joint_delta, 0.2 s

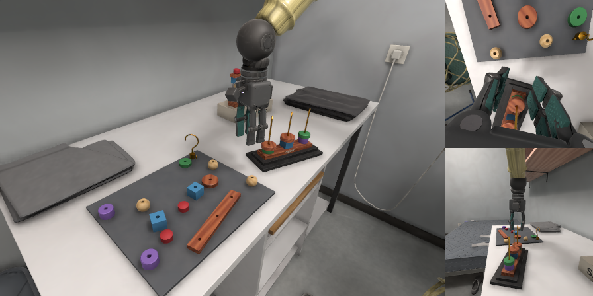R joints 129 26 36 113 -63 -50 4, 672 -128 904, -1 -1 -100, 82 -57 -1, 45. Torso joints 612. Camera 457 412 1204, 41 -75 -52, -87 -49 1

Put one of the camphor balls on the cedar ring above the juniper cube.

R485460507517483534557500
